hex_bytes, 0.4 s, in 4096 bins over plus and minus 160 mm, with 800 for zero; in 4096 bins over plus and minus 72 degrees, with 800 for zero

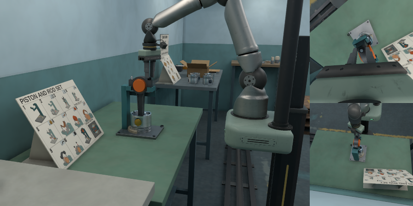R -23 199 1357, 0 100 1, -64 1 -77, 26. Camera 1269, 0 24 97, 100 -1 0

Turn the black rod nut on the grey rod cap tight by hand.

8007FD7FC804803958FFB
